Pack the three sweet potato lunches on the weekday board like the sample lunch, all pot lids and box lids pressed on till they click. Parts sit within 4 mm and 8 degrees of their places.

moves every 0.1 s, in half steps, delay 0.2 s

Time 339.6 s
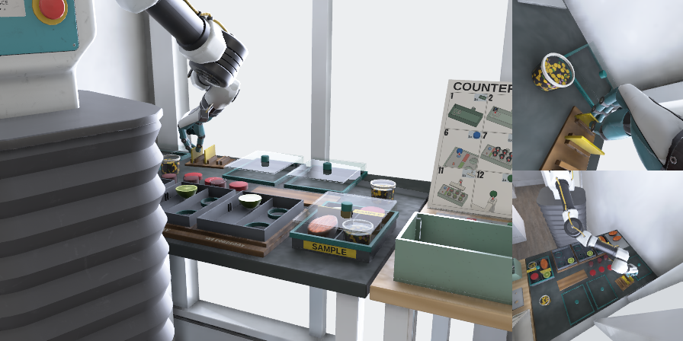C518 R454604638505594534406493534002t515538625i524555626m506555626r490540566l479539560e477531540

R500496498t507542474i495480489m498481487l501500497
Rt508544470i494477487m498478486r500500497
R500484498500504500500t508544471i494476487m498477486r500500497l501501497
R500472498500510498500t507543471m497477485r500500497
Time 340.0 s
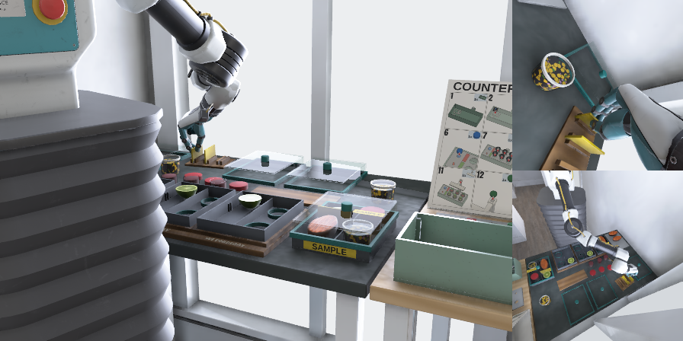C518 R454604638505594534406493534000t515541624i523553626m507554625r490540564l479539557e477531540

R500454496500518498500r500500497l500500498
R496444494500524498500r500501497l500500498
R487444481500528498500
R478452467500530498500r500501497l500501498
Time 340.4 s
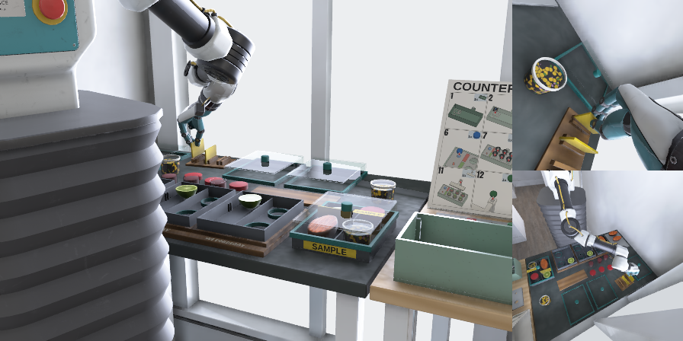C518 R454598638509594534409494541000t515542624i523553626m507554625r490540560l479540554e481530539

R469460456498530498500
R460472449498530498500
R458482445498532498500r500501499l500501499
R456492435498536498500
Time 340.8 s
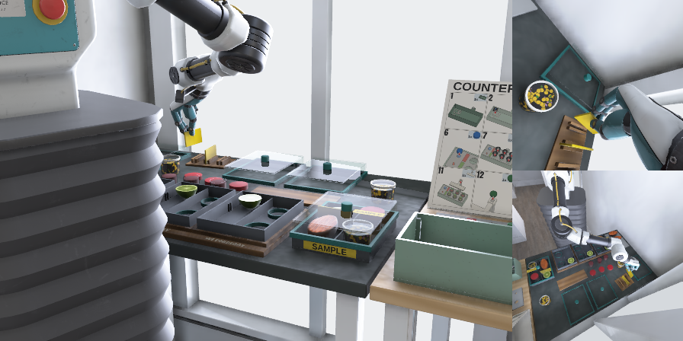C518 R450590632517594530418496558000t515542624i523554626m507554625r490541557l478541552e491524534

R453494427498540500500
R459496419498542500500
R466496414498542498500
R478498413498542496500
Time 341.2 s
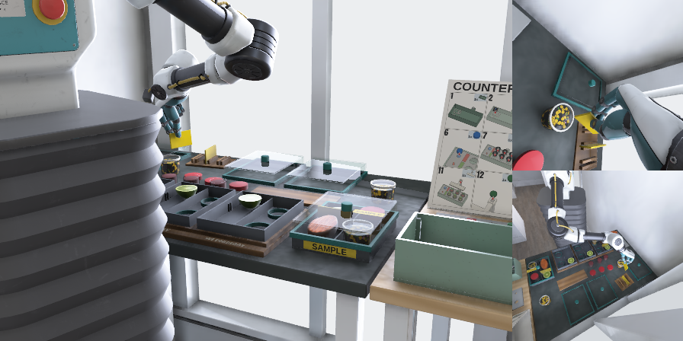C518 R443589621523594525432497573000t515542624i523554626m507554625r490542556l478542551e494527528

R486498411498542498500
R498498410496542498500
R506498409496542498500
R514498411496544498500
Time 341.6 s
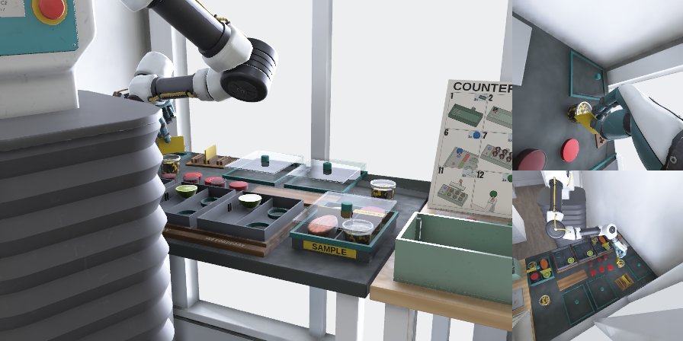C518 R439589602530594516458498591000t515542624i523554626m507554625r490542556l478542551e493535519

R516498413496542498500
R518500413494542498500
R518500413494542498500
R520500412494542498500
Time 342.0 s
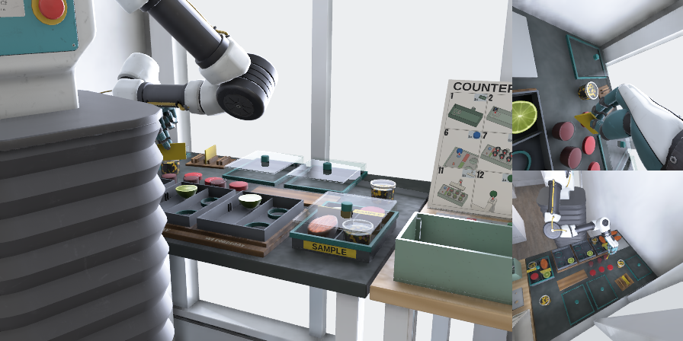C518 R442588585533594505485500599000t515542624i523554626m507554625r490542556l478542551e492542509

R520500412494542498500
R518502413494542498500
R518502411494542498500
R518504413496540500500
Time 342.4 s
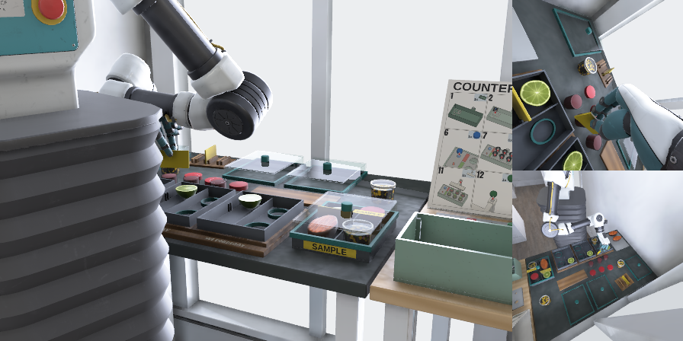C518 R446588568533594493513503599000t515542624i523554626m507554625r490542556l478542551e489549497

R519506419496538500500
R516512433496534500500
R511516449496528500500
R504514472496518500500
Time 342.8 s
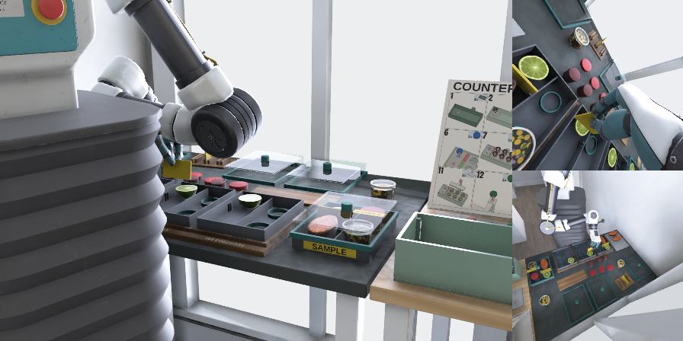C518 R450589551529594483538505592000t515542624i523554626m507554625r490542556l478542551e483553482

R499506488
Rt508542472i494475486r499501499
hold
hold
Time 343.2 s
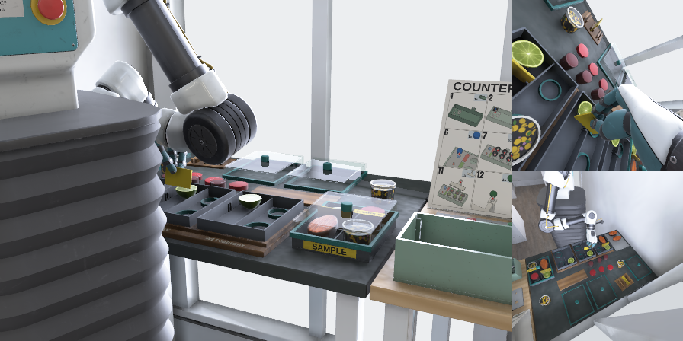C518 R451592546526594478548507587000t515542624i523553626m507554625r490542556l478542551e481555477

hold
hold
R496500502
R496500504
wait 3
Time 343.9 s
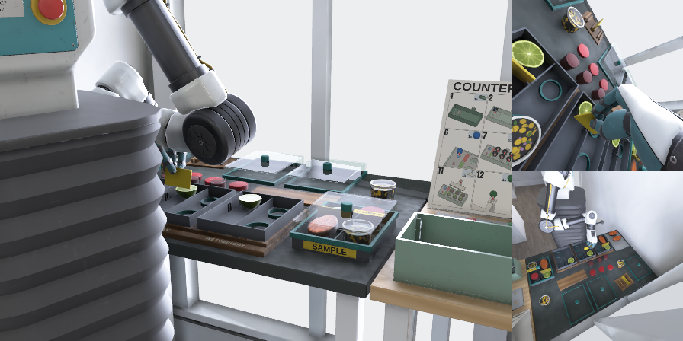C518 R451592546526594478548507588000t515542624i524553626m507554625r490543556l478542551e480555477

R496506498504496498500
R494514496508494497500
R494518494m497476484
R496514496
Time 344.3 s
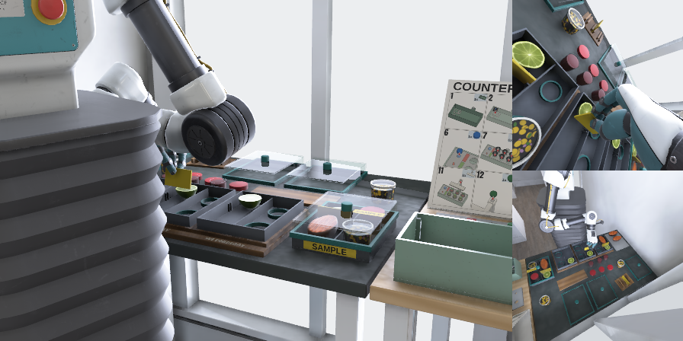C518 R451593546527594480547506588000t515542624i524553626m507554625r490543556l478542551e480555476

R496510500
R494506504
R494506502
R496504500
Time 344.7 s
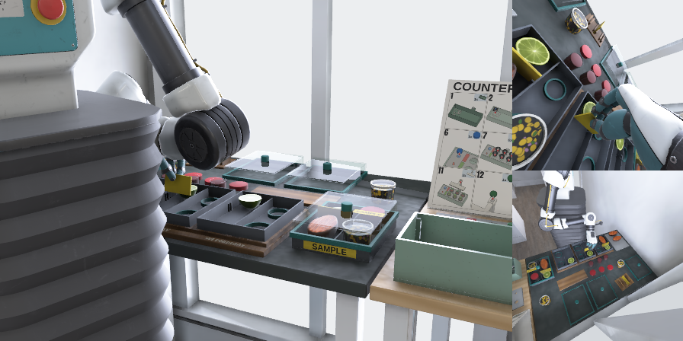C518 R451596546528594482545504589000t515542624i524553626m507554625r490543556l478542551e478556472

R498504500
R500500504
R500500506
R500500506
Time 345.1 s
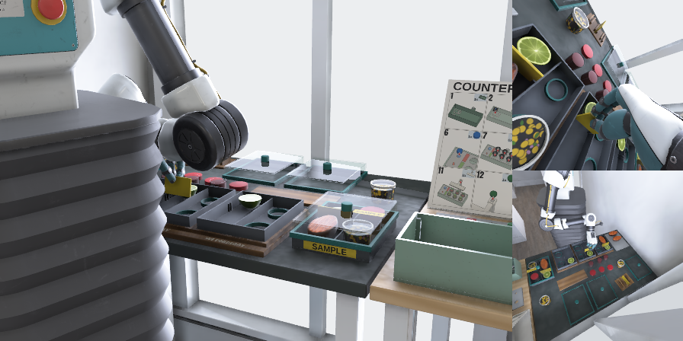C518 R450597546528594482545504589000t515542624i524553626m507554625r490543556l478542551e477556472

R500500506
R500500504502500500500
R496500498508500497500
R491500491514500493500
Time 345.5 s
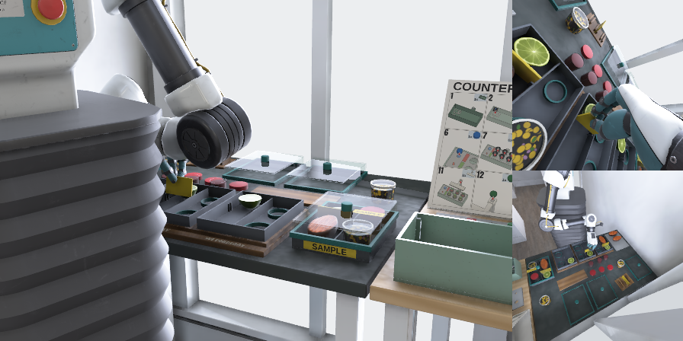C518 R451597547528594482546504589000t515542624i524553625m507554625r490543556l478542551e478556473

R489504487515500491500
R491506487513500491500
R493504492510500495500
R496500496504500498500
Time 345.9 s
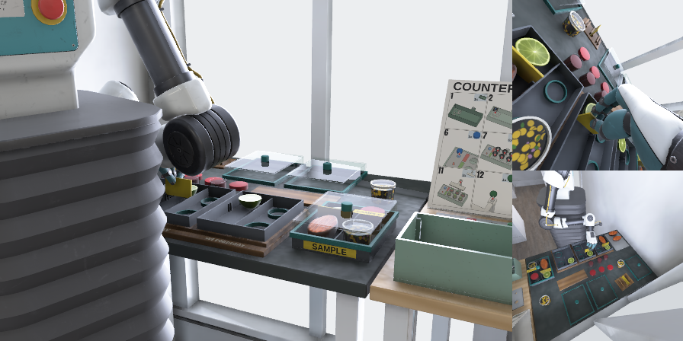C518 R450598546532594489545495589000t515542624i524553626m507554625r490543556l478542551e474557467

R498498500
hold
hold
R498502500502500498500
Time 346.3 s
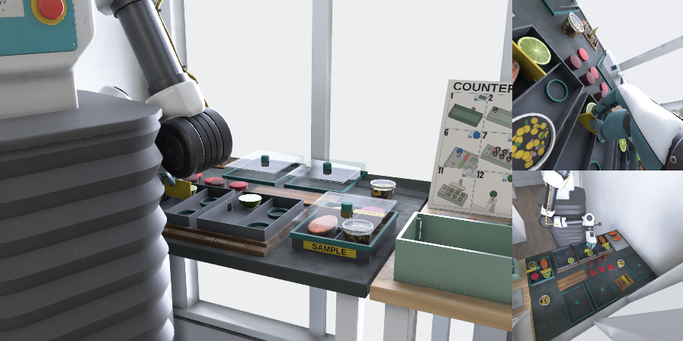C518 R450598546533594492545492589000t515542624i524553626m507554625r490543556l478542551e471557464

R496508498
R496512498502500498500
R496510500502500500500
R498506500
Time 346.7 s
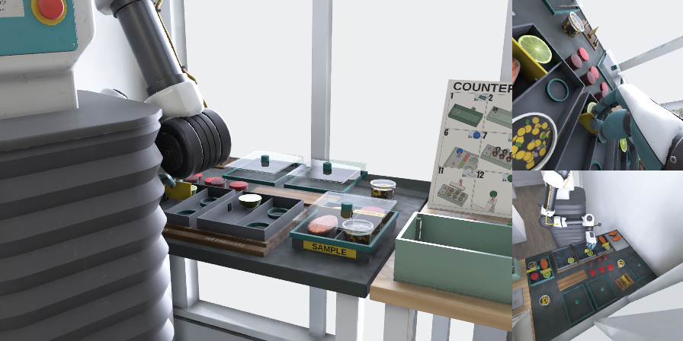C518 R450600546534594493545491589000t515542624i524553626m507554625r490543556l478542551e470557463

R498504500
hold
hold
hold
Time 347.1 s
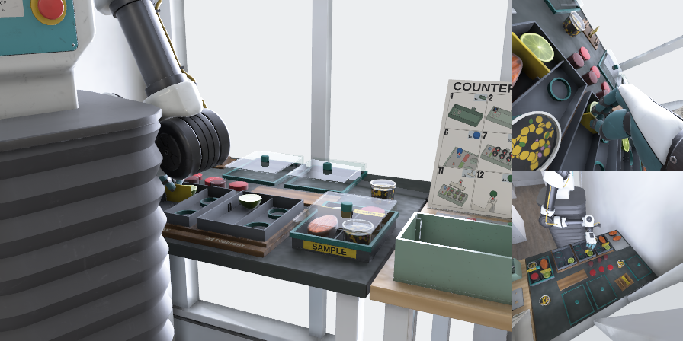C518 R450601546534594494545490589000t515542624i524553626m507554625r490543556l478542551e470557462

Rt504523490i497487495m499487493
R498498500t500499500i500499500m500499500
Rt500498500i500502500m500502500
Rt499497500i500504500m499504500
